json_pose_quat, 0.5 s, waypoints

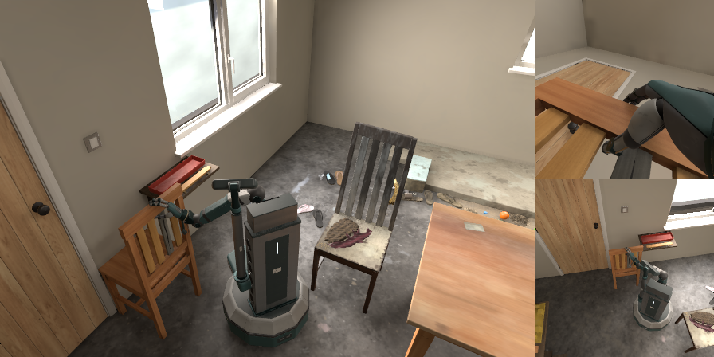R 206 532 934, 32 95 0, -4 2 100, 83, tips 16 -2 124, 21 96 126, 4 96 125. Base. Camera -1232 518 2070, 74 -32 -58, -40 -91 -1
{"arm": {"position": [0.206, 0.532, 0.934], "rotation": [0.130, 0.099, 0.702, 0.693], "gripper": 0.083, "thumb": [0.016, -0.002, 0.124], "index": [0.021, 0.096, 0.126], "middle": [0.004, 0.096, 0.125]}, "base": [0.000, 0.000, 0.000]}

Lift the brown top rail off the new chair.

{"arm": {"rotation": [0.130, 0.099, 0.703, 0.692], "gripper": 0.063, "thumb": [0.015, 0.008, 0.124], "index": [0.021, 0.087, 0.126], "middle": [0.004, 0.087, 0.125]}}
